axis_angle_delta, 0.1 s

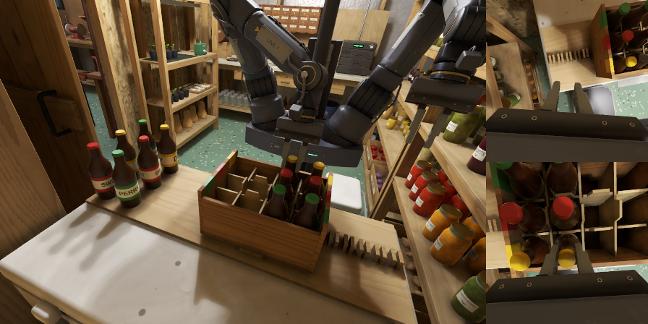R 449 15 174, 27 0 -96, -1 -100 0, 27. L 422 269 295, 33 -9 -94, -27 -96 0, 23. Base. Camera 979 64 500, -80 -28 -53, -36 93 5

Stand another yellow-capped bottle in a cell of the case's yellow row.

right position: -0.1 0.0 -0.1; rotation: -0.04 1.00 -0.04 0.2; gripper: 4.9
base: 0.0 0.0 0.0
